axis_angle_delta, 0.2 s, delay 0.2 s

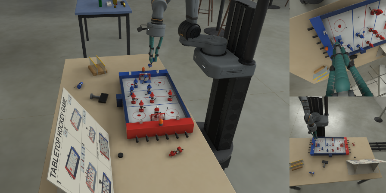R 436 16 164, 11 12 -99, -43 90 6, 19. Base. Camera 728 1236 739, -17 -82 -55, -98 19 1

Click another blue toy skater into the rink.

position: -2.4 8.1 -0.6; rotation: 0.26 0.49 -0.83 16.0; gripper: 1.4
